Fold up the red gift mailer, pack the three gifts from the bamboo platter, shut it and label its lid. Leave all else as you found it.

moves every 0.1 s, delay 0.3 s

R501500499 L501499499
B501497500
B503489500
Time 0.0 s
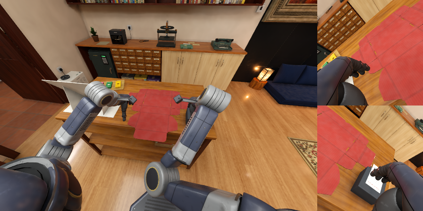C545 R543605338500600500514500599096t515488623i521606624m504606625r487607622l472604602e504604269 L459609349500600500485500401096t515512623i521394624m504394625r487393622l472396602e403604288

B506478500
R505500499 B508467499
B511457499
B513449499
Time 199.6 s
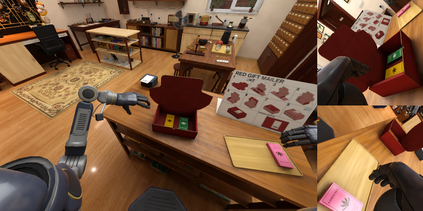C545 R652613299503599513402500518083t515498625i521595625m504596625r487596622l472597606e629571236 L475605347534591525408537489096t516511623i521398625m504396626r487395622l472397603e414619281

hold
R499511499t500504500i500495500m500495500r500496500l501496502
R500534500500501500500
R501547500t500504500i500495500m500495500
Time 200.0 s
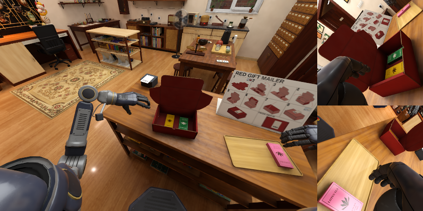C545 R653613299503599513402501518083t515498625i521595625m504596625r487596622l472597606e629571236 L475605347534591525408537489096t516511623i521398625m504396626r487395622l472397603e414619281

R500546500t500504500i500495500m500495500r500496500l500497501
R499537499t500504500i500495500m500495500l500492501
R499525499t500504500i500495500m500495500r500496500e498508504
R499513499t500504500i500495500m500495500r500496500l500494500
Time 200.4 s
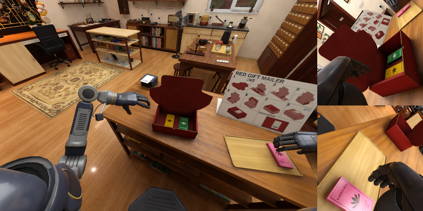C545 R653628300503599513402500519073t515502625i521590625m504590625r488592622l473593608e627577237 L475605347534591525408537489096t516511623i521398625m504396626r487395622l472397603e414619281

R499504499t500504500i500495500m500495500r500496500l500494500
Rt500504500i500495500m500495500r500496500l500494500
Rt500504500i500495500m500495500r500495500l500494500
Rt500504500i500495500m500495500r500495500l500494500
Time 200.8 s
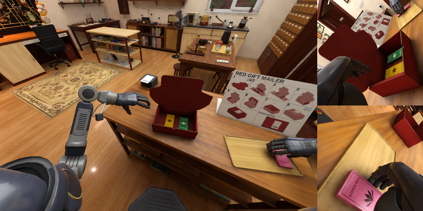C545 R653638299503599513402500519060t515508625i521582625m504583625r488586622l473582609e626582238 L475605347534591525408537489096t516511623i521398625m504396626r487395622l472397603e414619281

Rt500499500i500495500m500495500r500495500l500494500
R499499500t500503500i500498500m500499500r500492500l500499500
Rt500513499i500496499m500498499
Rt501523498i500493499m500497499
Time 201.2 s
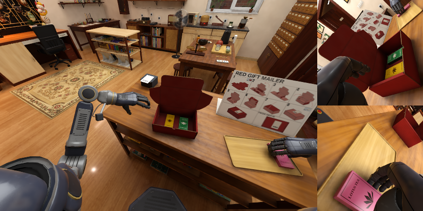C545 R653638299503599513402501519053t515509625i521578626m504578626r488580622l473574609e626582238 L475605347534591525408537489096t516511623i521398625m504396626r487395622l472397603e414619281

Rt501524497i500491499m500496499r500496499
Rt500524496i500487498m500493498l500499500
Rm500492498l500498500
Rt500522496
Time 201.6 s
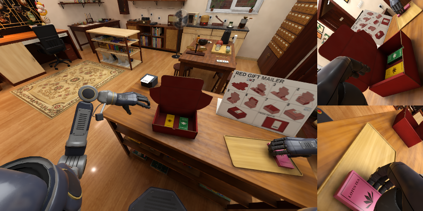C545 R653638300503599513402501519051t516512625i521578625m504578625r487577622l473575609e626582238 L475605347534591525408537489096t516511623i521398625m504396626r487395622l472397603e414619281

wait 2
R499482499
R497467499
R488466501
R476472504e501496487
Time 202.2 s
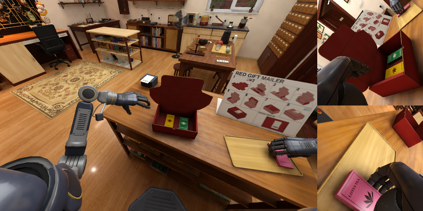C545 R653635300503599513402501519050t516512624i521577625m504577625r487577622l473573609e626581237 L475605347534591525408537489096t516511623i521398625m504396626r487395622l472397603e414619281

R459477508500501500500t499523496e499502481
R445480512e498506483
R437483513e497509488
R434485514e496511493
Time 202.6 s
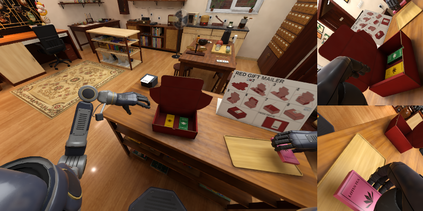C545 R643623302504599513402501519050t516512624i521577625m504577625r487576622l473573609e627579231 L475605347534591525408537489096t516511623i521398625m504396626r487395622l472397603e414619281

R433488514500501501500e497510500
R433490514e498508506
R433493514e499506511
R434495516e499505518
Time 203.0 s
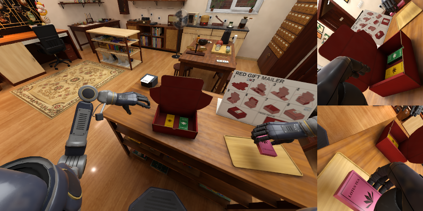C545 R616616308504599513402501520050t516512624i521577625m504577625r487577622l473573609e626583228 L475605347534591525408537489096t516511623i521398625m504396626r487395622l472397603e414619281

R441497524501501500500e499503530
R450498535e499499541
R459500547e496494553
R463500554t498523496m501493499r501496499e491492558
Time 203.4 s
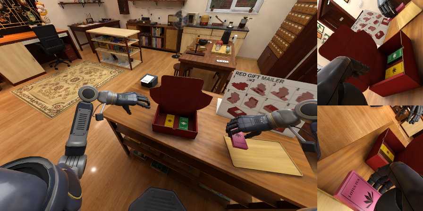C545 R588614316504599513402502521050t516512624i521577625m504577625r487577622l473573609e626585236 L475605347534591525408537489096t516511623i521398625m504396626r487395622l472397603e414619281

R457500546501501501500e486493555
R448500534e484495546
R440500524501500500500e482494543
R436499519e478495543
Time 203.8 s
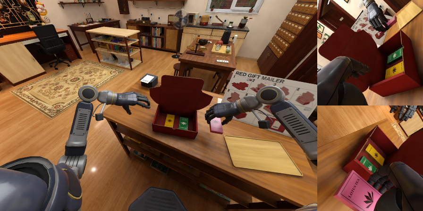C545 R573614335504599513402501522050t515512624i521577625m504577625r488577622l473573609e624582254 L475605347534591525408537489096t516511623i521398625m504396626r487395622l472397603e414619281

R434500517e474495542
R435501516e470495541
R440501514e469495537
R447503512e470496531
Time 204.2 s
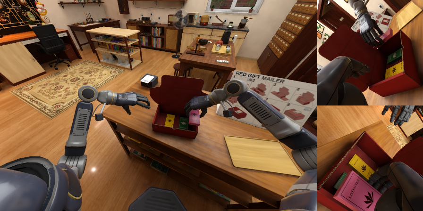C545 R543614346504599513402501522050t514512624i521577625m505577625r488577622l473573609e613579278 L475605347534591525408537489096t516511623i521398625m504396626r487395622l472397603e414619281

R463516509e477503520
R479530505t501523496i499488498r500496499
R492538502
R499538500
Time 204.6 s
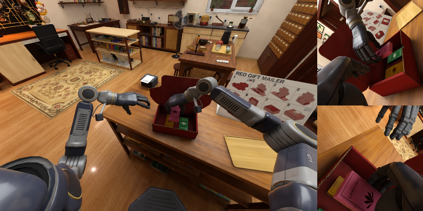C545 R521618351504599513402501522050t514512624i521577625m505577625r488577622l473573609e601578291 L475605347534591525408537489096t516511623i521398625m504396626r487395622l472397603e414619281

R501529498
R501517498
R501507499
R500502499
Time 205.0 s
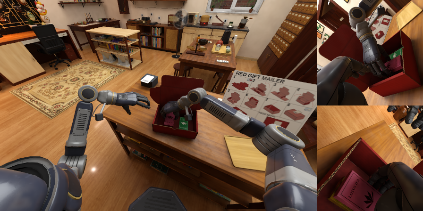C545 R518633352504599513402501522050t515512624i521577625m505577625r488577621l473573609e599586290 L475605347534591525408537489096t516511623i521398625m504396626r487395622l472397603e414619281

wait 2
R501503499t501518498i500491499m500495499r500498500
R501504499t500506500i500497500m500498500r500499500
R501503499t500499500i500501500m500501500r500501500l500501500
R501500499t500498500i500502500m500502500r500502500l500503500e500496502
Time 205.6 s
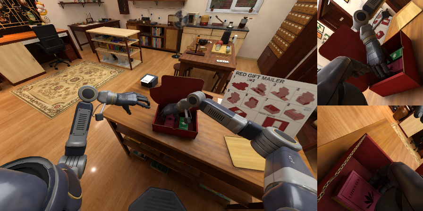C545 R518634352503599514402500522050t515512624i521577625m505577625r488577621l473573609e598587289 L475605347534591525408537489096t516511623i521398625m504396626r487395622l472397603e414619281

R501493499t500497500i500503500m500503500r500504500l500504500
R500485499t500497500i500504500m500504500r500504500l500505500
R500481499t500493500i500509500m500510500r500510500l500515500
R500483499t500496500i500508500
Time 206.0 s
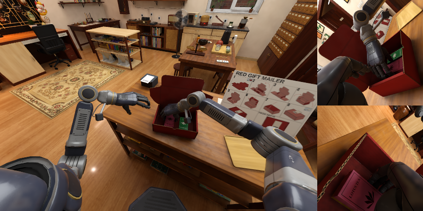C545 R518634352504599513402501522056t515509624i521579625m504579626r488579621l473576609e599586289 L475605347534591525408537489096t516511623i521398625m504396626r487395622l472397603e414619281

R500490499t500498500
R500496499t500501500
hold
hold
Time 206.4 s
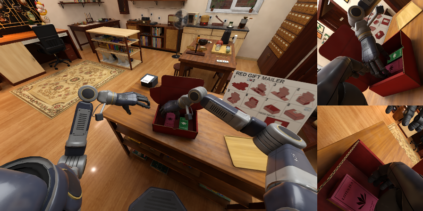C545 R518628352504599513402501522070t515504624i521588625m504589626r488589622l473590609e599583291 L475605347534591525408537489096t516511623i521398625m504396626r487395622l472397603e414619281

hold
hold
R501500499
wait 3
R505479492t500509500i500492500m500492500r500491500l500493500 L523500487497501491500
R512461486t500512500i500488500m500488500r500488500l500489500e514481495 L546501477495502482500
R531464482500501501500t500512500i500488500m500488500r500488500l500490500e524484484 L557501476496500480500
R548477481498502502500t500510500i500488500m500488500r500488500l500490500e531497470 L559501482497497481500
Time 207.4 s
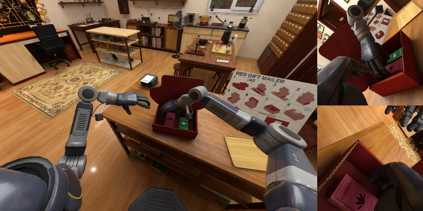C545 R519627352504599513402501522069t515505624i521588625m504589626r488589622l473589609e600582290 L476605346535590525408539489096t516511623i521398625m504396626r487395622l472397603e416621279

R556486484495506509500t500509500i500495500m500494500r500495500l500496500e530511461 L561501492497493483500
R554490487491510516500t500503500i500495500m500494500r500495500l500497500e526519457 L559501502497488486500
R548492490489513520500t500503500l500498500 L549506512498482490500
R541493492488515522500m500498499 L537512520499478494500
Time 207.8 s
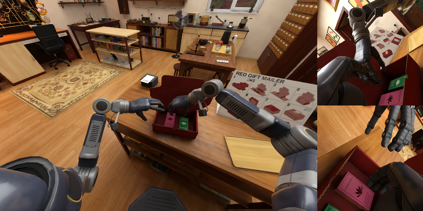C545 R534613345501599512403498524038t515519625i521572626m504573626r488573622l473575610e613580278 L502606338560578520424563484096t516511623i521398625m504396626r487395622l472397603e431631270

R536494493487515522500t501510498i500494499m500497499 L527522525500476497500
R533495494487515522500t500501500i500499500m499500500e502520473 L520530526501477500500
R529496496487515521500t500499500i500501500e500517477 L511529519501485501500
R526497498488515521500m500501500e497517481 L504524510501493500500
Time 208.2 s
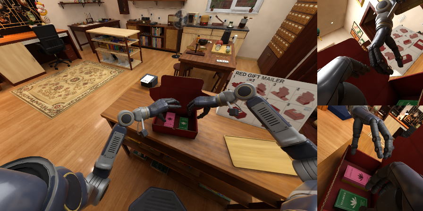C545 R552610340471596499415475546031t515523624i521569626m504569625r488570622l473573610e617591262 L522609345562571534439571463096t516511623i521398625m504396626r487395622l472397603e439634264

R524498501488515522500e495518484 L500519505
R523498503488515522500e494517486 L499514503
R521498504488514522500e493516488 L499510502t499501500
R520499507488515522500 L500510502
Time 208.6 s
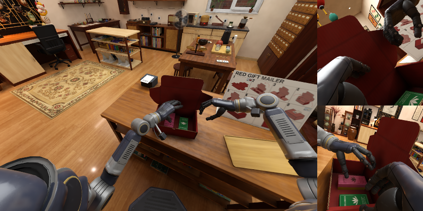C545 R564608339440580492439461569029t515525624i521569625m504569625r488570622l473572610e616599252 L526621352554571546447571453096t516511624i521398625m504396626r487395622l472397603e442635260

R520500510488515522500 Lt497505498
R520500512488515521500 Lt497507498
R518500514489514520500 Lt496508497
R517499517490512518500 Lt495509497
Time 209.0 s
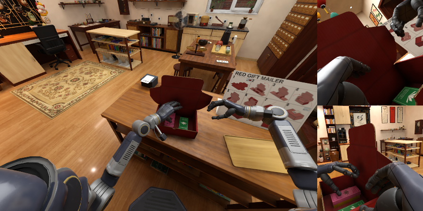C545 R573606342416554497471459587030t515524624i521569625m504569625r488570622l473572610e613606248 L526622353554571546447570452094t518505625i521398625m504396626r487395622l472397603e442635261

R514499521492509514500e498501507 Lt495510496
R509500527495506509500e500495516 Lt495511496
R500504540e498490532 Lt495512496
R489507549e493487544 Lt494512496
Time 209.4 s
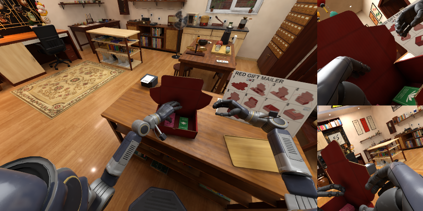C545 R581605349404527508499470595030t515524624i521569625m504569625r488570622l473572610e610610248 L526622353554571545447570452094t517505625i521398625m504396626r487395622l472397603e442635261

R475506537e490494530 Lt494513496
R466504516500501500500e491505508 Lt494513495
R474504496499501500500 Lt493513495
R488502482 Lt493514494
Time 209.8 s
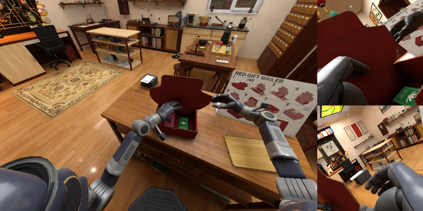C545 R581606364403522510504473596030t515524624i521569625m504569625r488570622l473572610e609606261 L526622353553571545447570452095t516507625i521398625m504396626r487395622l472397603e442635261

R491501475497500500500 Lt493515494
R488500474495500501500 Lt493516494
R482496482493499501500
R477492494492498501500t502495501e507495496 Lt494516493r500499500
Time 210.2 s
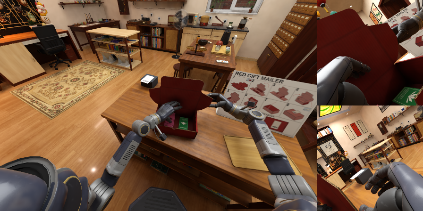C545 R571608363403522511505474596029t514525624i521569625m504569625r488570622l473572610e607611256 L526622353554571545448570452096t516507625i521398625m504396626r487395622l472397603e442635261

R475486504490495501500e511485511
R475482509489493502500t503495501e511479521 Lt494517493
R473483509490492501500t504496501 Lt495517492
R472486506491492501500 Lt495517492
